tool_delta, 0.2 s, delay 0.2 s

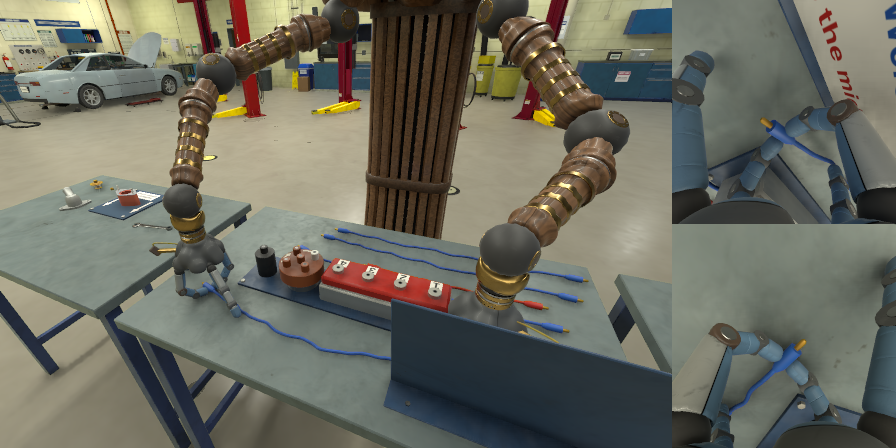R -368 591 650, 0 100 1, 68 0 73, 12, tips 0 -16 161, 140 0 163, 0 16 161, -141 0 162. L 262 562 390, 0 100 0, -12 0 -99, 12, tips 0 16 162, 116 0 177, 0 -16 162, -115 0 177. Base. Camera 592, -1 51 86, 100 2 0

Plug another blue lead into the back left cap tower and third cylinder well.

R509497474500500500488t500503498i487500508m500495497r513500509 L500499499500500497488t500495497i501500499m500507496r499500500 B500500500
